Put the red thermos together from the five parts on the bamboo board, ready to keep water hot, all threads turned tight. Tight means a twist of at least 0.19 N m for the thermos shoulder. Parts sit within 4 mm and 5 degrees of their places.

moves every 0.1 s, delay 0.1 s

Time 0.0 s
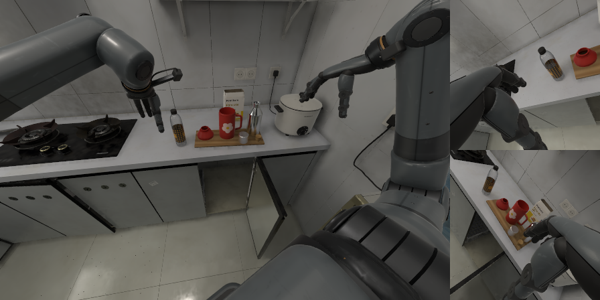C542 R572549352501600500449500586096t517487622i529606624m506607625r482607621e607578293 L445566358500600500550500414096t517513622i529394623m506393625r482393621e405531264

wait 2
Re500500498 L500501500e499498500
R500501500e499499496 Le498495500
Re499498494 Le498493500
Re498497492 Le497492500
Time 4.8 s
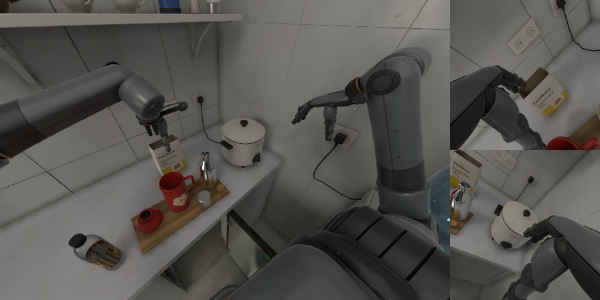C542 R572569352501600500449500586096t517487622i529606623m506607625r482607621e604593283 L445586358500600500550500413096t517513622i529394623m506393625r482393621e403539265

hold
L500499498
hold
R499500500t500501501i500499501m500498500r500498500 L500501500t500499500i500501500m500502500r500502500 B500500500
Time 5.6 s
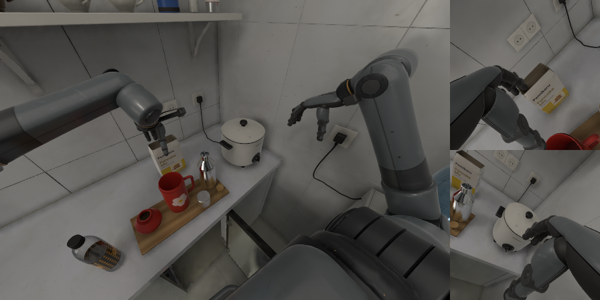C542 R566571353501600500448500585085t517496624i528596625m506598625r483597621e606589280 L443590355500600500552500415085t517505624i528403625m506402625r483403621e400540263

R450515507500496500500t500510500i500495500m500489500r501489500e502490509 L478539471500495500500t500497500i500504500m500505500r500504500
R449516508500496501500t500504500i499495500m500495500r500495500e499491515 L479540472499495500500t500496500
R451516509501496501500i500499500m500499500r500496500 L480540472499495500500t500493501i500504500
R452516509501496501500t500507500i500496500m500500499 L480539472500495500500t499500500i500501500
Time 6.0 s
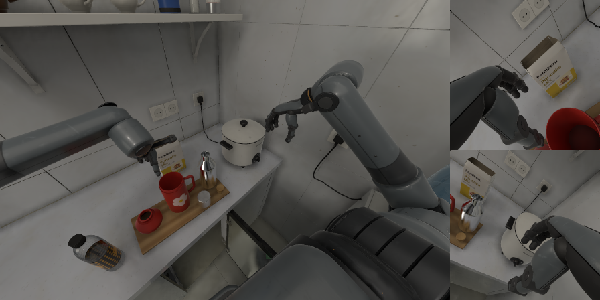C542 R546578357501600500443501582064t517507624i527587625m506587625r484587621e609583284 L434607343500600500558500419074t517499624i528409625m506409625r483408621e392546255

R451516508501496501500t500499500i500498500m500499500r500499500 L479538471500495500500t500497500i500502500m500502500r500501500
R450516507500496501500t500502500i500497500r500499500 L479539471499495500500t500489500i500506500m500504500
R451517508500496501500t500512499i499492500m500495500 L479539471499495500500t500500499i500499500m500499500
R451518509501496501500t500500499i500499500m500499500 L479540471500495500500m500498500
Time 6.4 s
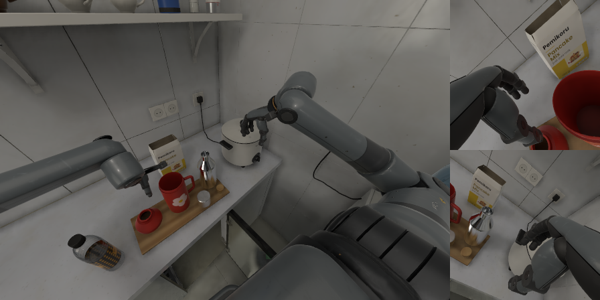C542 R525585360501600499438501579060t517509624i527584625m506586624r484585621e607576294 L425624331500600500564500423063t517492624i527414625m506411625r483409621e385551246

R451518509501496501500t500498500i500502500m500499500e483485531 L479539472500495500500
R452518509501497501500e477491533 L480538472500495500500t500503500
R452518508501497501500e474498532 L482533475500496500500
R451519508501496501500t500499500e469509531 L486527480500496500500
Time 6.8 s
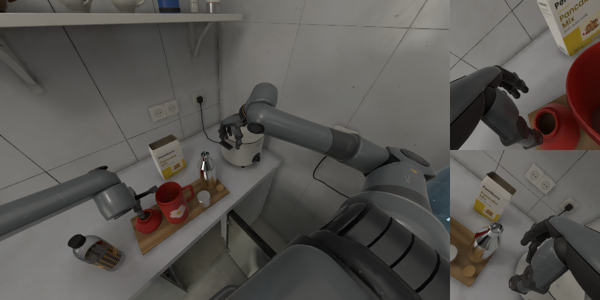C542 R504593364501600500434501575058t517510624i527584625m506584624r484585621e600569307 L416640319500600500570500428072t517498623i528410625m506409625r483409621e381557237

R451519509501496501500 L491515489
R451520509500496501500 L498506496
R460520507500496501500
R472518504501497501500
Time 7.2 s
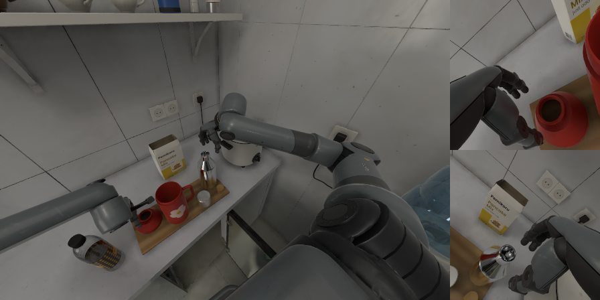C542 R484602367501600499430501571059t517509624i527584625m506584624r484585621e586575319 L413646315500600501572500430072t517498624i528410625m506409625r483409621e380559233

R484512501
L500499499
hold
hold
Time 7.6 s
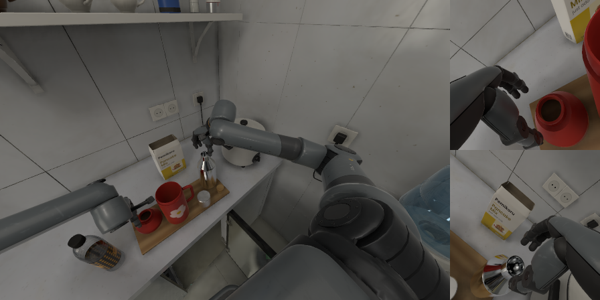C542 R479606368500600500429500570059t517509624i527584625m506584624r484584621e579579322 L413646315500600500572500430072t517498624i528410625m506409625r483409621e380559233

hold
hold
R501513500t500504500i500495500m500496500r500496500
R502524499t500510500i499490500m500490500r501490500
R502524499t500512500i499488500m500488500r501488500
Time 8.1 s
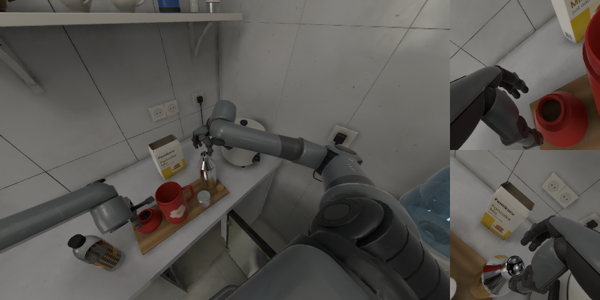C542 R479608368500600500429500570058t517510624i527583625m506584624r484584621e580580321 L413646315500600500572500430072t517498624i528410625m506409625r483409621e380559233

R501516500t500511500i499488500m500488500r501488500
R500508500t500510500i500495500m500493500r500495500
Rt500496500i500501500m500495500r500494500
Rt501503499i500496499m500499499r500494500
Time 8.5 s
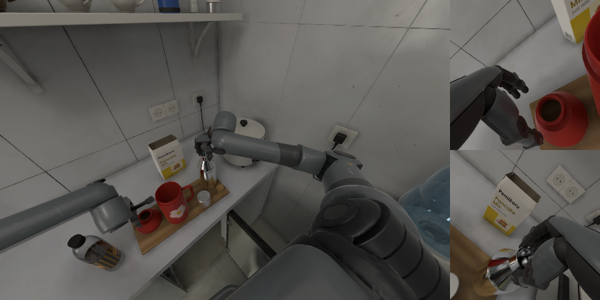C542 R479615368500600500429500570034t517520624i526571625m506570625r485570621e580582320 L413646315500600500572500430072t517498624i528410625m506409625r483409621e380559233

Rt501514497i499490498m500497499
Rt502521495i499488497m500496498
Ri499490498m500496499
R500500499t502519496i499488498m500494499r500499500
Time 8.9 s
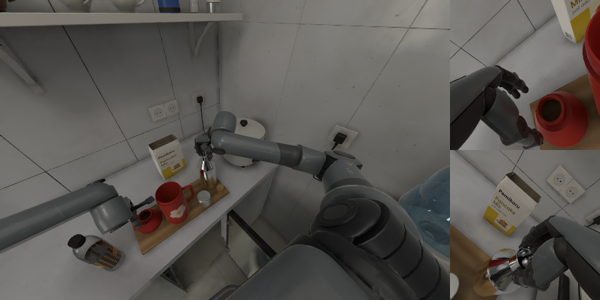C542 R479615368500600500429500570032t516521623i526570624m506570624r486564621e580582320 L413646315500600500572500430072t517498624i528410625m506409625r483409621e380559233

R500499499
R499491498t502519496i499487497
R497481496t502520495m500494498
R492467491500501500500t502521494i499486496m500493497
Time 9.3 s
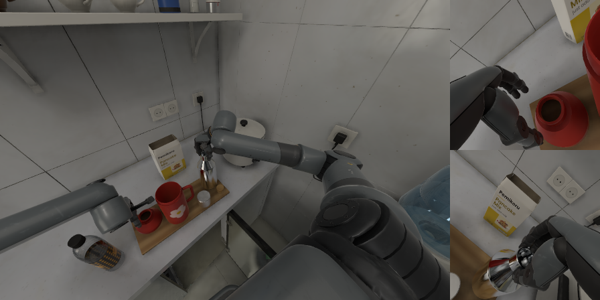C542 R479613367500600500429500570032t516521623i526570625m506570625r486564621e580582320 L413646315500600500572500430072t517498624i528410625m506409625r483409621e380559233

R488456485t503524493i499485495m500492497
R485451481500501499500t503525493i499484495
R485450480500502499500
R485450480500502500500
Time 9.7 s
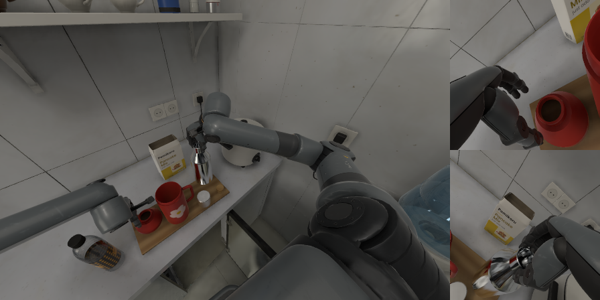C542 R474596361500600500430500571032t516522623i526570625m506569624r486564621e576578324 L413646315500600500572500430072t517498624i528410625m506409625r483409621e380559233

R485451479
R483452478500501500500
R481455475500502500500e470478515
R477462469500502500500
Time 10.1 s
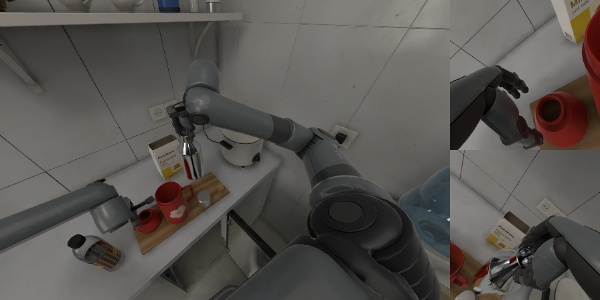C542 R467575352500600500432500573032t516522623i526570625m506569624r486564621e565571331 L413646315500600500572500430072t517498624i528410625m506409625r483409621e380559233

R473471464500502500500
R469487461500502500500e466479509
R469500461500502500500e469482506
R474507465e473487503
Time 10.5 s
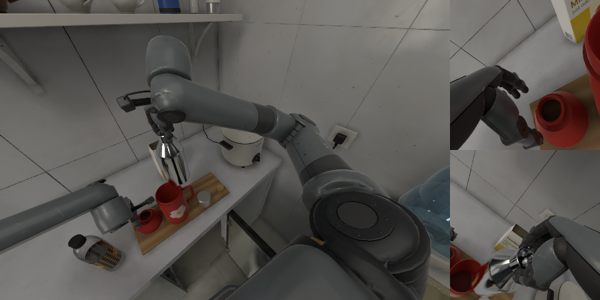C542 R455566337500600500434500575032t516522623i526570625m506569624r486564621e551563336 L413646315500600500572500430072t517498624i528410625m506409625r483409621e380560233

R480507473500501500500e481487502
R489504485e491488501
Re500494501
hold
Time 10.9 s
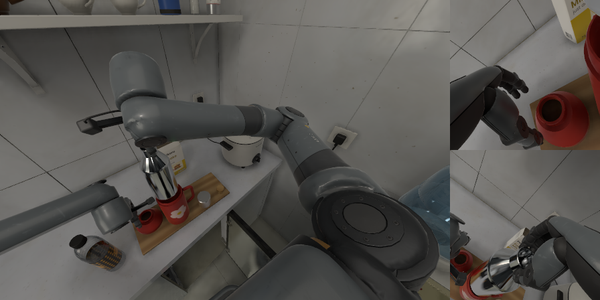C542 R447570327500600500435500576032t516522623i526570625m506569624r486564621e543558337 L413647315500600500572500430072t517498624i528410625m506409625r483409621e380560233

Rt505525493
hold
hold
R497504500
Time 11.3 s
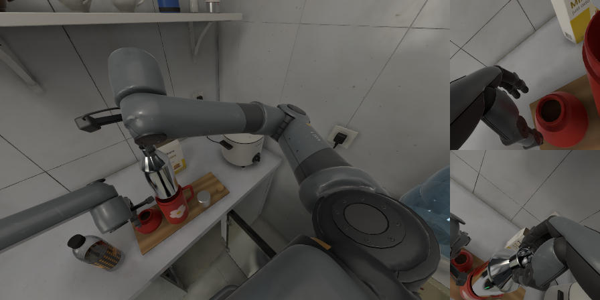C542 R447569327500600500435500576032t517522623i526570625m506569624r486564621e543556337 L413646315500600500572500430072t517498624i528410625m506409625r483409621e380559233

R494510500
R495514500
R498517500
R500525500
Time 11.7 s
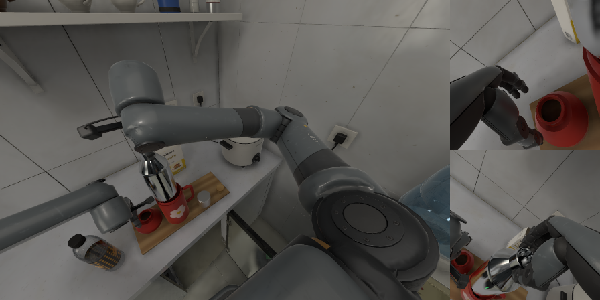C542 R446573328500600500435500576032t517522623i526570625m506569624r486564621e542558337 L413646315500600500572500430072t517498624i528410625m506409625r483409621e380559233

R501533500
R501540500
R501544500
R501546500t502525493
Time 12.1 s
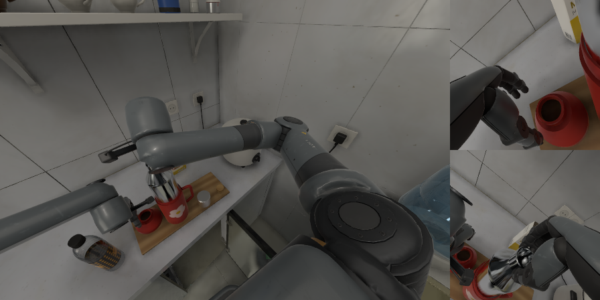C542 R445588328500600500435500576032t517522623i526570625m506569624r486564621e545565336 L413646315500600500572500430072t517498624i528410625m506409625r483409621e380559233

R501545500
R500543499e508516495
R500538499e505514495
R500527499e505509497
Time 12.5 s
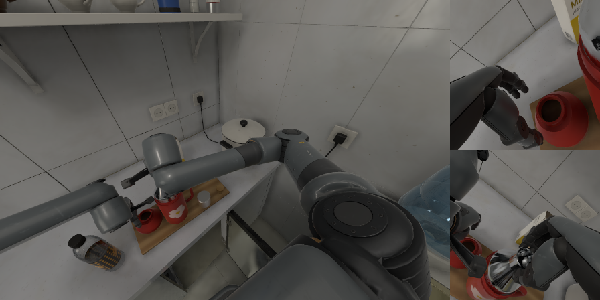C542 R446608328500600500435500576032t516522623i526570625m506569624r486564621e548574334 L413646315500600500572500430072t517498624i528410625m506409625r483409621e380560233

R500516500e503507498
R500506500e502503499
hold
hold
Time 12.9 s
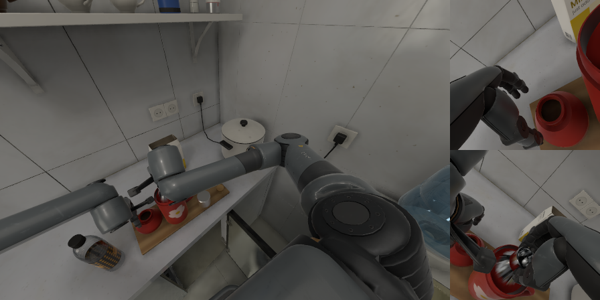C542 R446614328500600500435500576032t516522623i526570625m506569624r486564621e550577333 L413646315500600500572500430072t517498624i528410625m506409625r483409621e380560233

hold
R500501500t503519496i499488497m500494498 L504498503500507500500
R500500500500501500500t501506499i500496499m500498499 L508496505500515500500
Rt500499500i500501500m500501500r500501500 L512493508500522500500
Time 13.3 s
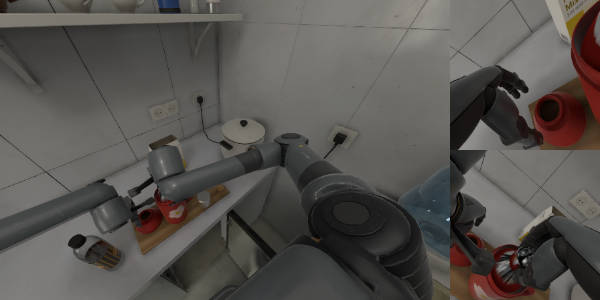C542 R446614328500600500435500576032t516521623i526570625m506569624r486564621e550577333 L414646315500600500566500425072t517498624i528410625m506409625r483409621e380559233

R500497500t500499500i500501500r500502500 L515492509500526500500
R500486500t500499500i500502500m500502500r500503500 L513497508500523500500
R503476502498499500500t500499500i500502500m500503500r500503500 L508503505500515500500
R516481514487498497500t500495500i501505500m500506500r499507500 L503504502500507500500
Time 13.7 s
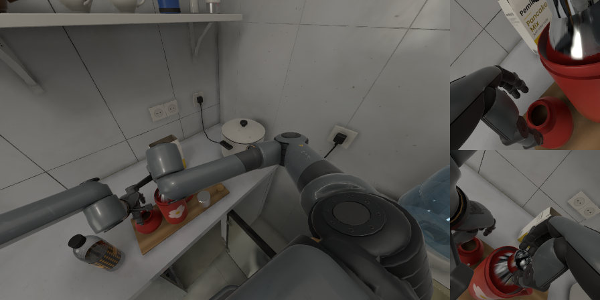C542 R446610328500600500435500576037t516519624i526572625m506572624r486566621e549576333 L420644318500600500538500408072t517498624i528410625m506409625r483409621e379556232

R529493526475496496500t500491500i501510500m500511500r499512500
R535505531468495498500r499512500
R534514529468496502500t501495500r499511500
R529524524470500510500
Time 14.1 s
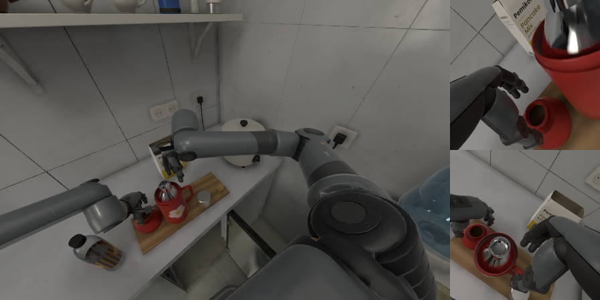C542 R458609337504593465431528567054t516511624i527582625m506582625r485578621e561572332 L420645319500600500535500406072t517498624i528410625m506409625r483409621e379556232

R524532519474504517500
R521540514483509523500
R521545512491513527500t500501500
R520547509498516528500
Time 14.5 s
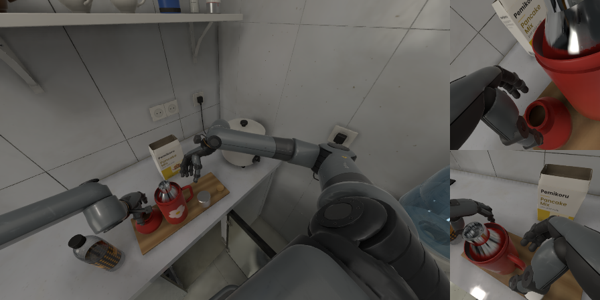C542 R467623344477575438427529562057t517510624i527582625m506583624r484583621e577579323 L420645319500600500535500406072t517498624i528410625m506409625r483409621e380556232

R517545507503518527500e533524460
R507536499505514520500e520522468
R497524493504510513500 L499500500
R493511493502505506500
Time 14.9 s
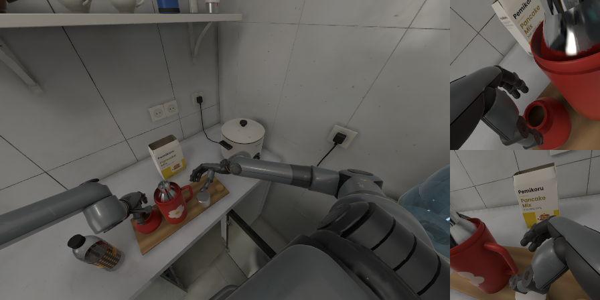C542 R471639346441563450437503578056t517511624i527582625m506583624r484583621e590589308 L420645319500600500535500406072t517498624i528410625m506409625r483409621e379556232

hold
hold
hold
hold
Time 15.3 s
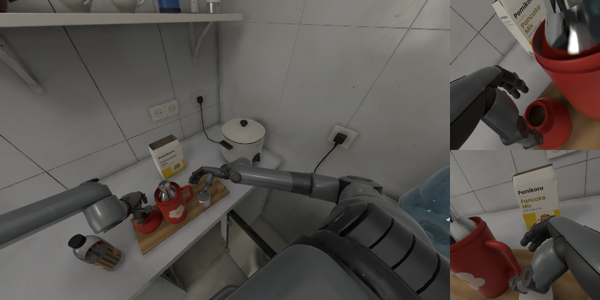C542 R470641345437562452440500580056t517511624i527582625m506583624r484583621e591592305 L420645319500600500535500406072t517498624i528410625m506409625r483409621e379556232

Le501488506
L500500500e504479513
Le506475515
L501500501e508474517
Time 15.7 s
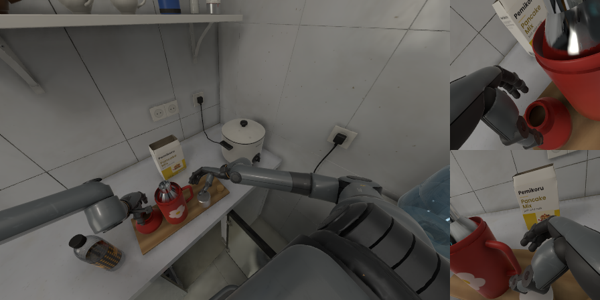C542 R470641345437562452439500580056t517511624i527582625m506583624r484583621e591592305 L420645319500600500535500406072t517498624i528410625m506409625r483409621e380552235

Le510474518
Le511472517
L500499499e512475516
Le509484511
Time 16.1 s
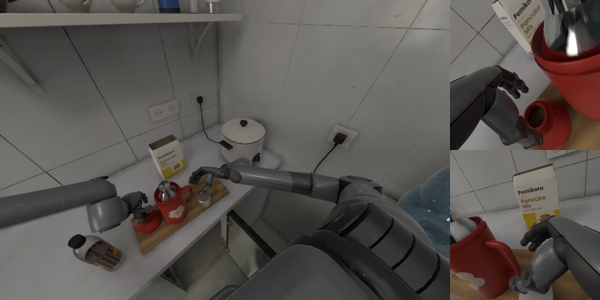C542 R470641345437562452439500580056t517511624i527582625m506583624r484583621e591592305 L420645319500600500535500406072t517498624i528410625m506409625r483409621e384541242

L500500500500500500500
hold
hold
R499500499t500501500i500499500r500499500 L500501500t500499500m500501500
